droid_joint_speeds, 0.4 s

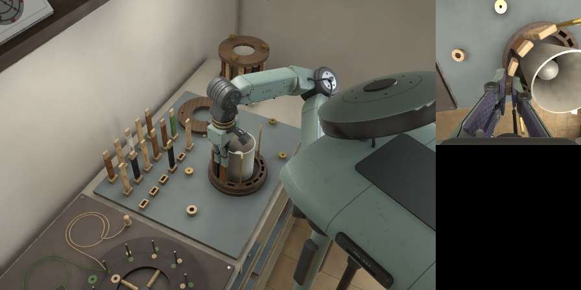R joints 50 109 -53 127 -51 105 -106, 496 106 1026, 0 0 -100, 27 -96 0, 7. Torso joints 601. Base. Camera -141 603 1916, 56 -42 -72, -60 -80 0

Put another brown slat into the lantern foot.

[0.00, 0.00, 0.00, 0.01, 0.00, 0.00, 0.00, 0.80, 0.000, 0.000, 0.000, 0.000]
